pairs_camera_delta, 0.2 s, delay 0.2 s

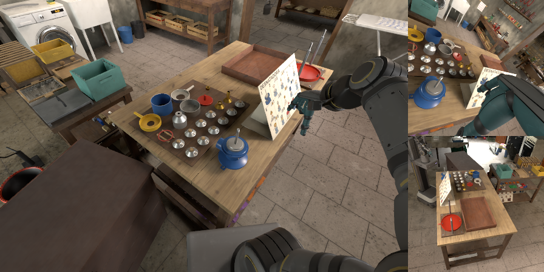R 258 -48 524, -9 66 74, -7 -75 66, 60, tips 13 -11 103, 13 88 104, 5 37 63. Base. Head -6 49. Camera 742, 0 -66 -75

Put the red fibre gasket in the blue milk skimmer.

position x=-103 y=-30 z=+54 rotation rx=-0.1 ry=-3.0 rz=+3.8 thumb thumb_x=+0 thumb_y=+0 thumb_z=+0 index index_x=+0 index_y=+1 index_z=+0 middle middle_x=+0 middle_y=+0 middle_z=+0 | base forward=+0 left=+0 turn_left=+0.0
